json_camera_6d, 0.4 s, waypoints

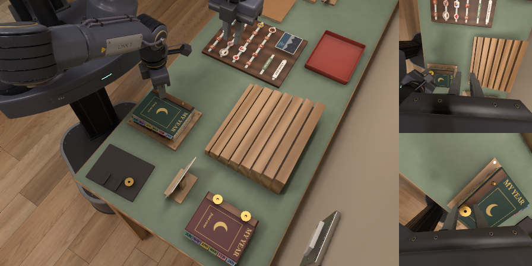R -116 -132 964, 2 49 87, 31 83 -47, 32. L 80 -235 778, 2 49 87, 85 46 -27, 18. Base. Camera 1654, -1 -49 -87
{"right": {"position": [-0.116, -0.132, 0.964], "rotation": [0.951, -0.278, 0.136, 0.309, 0.826, -0.472], "gripper": 0.032}, "left": {"position": [0.080, -0.235, 0.778], "rotation": [0.530, -0.743, 0.408, 0.848, 0.456, -0.271], "gripper": 0.018}, "base": [0.000, 0.000, 0.000]}

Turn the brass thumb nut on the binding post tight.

{"right": {"position": [-0.117, -0.132, 0.964], "rotation": [0.952, -0.276, 0.135, 0.307, 0.826, -0.472], "gripper": 0.000}, "left": {"position": [0.080, -0.235, 0.778], "rotation": [0.530, -0.742, 0.411, 0.848, 0.459, -0.264], "gripper": 0.018}, "base": [0.000, 0.000, -0.001]}
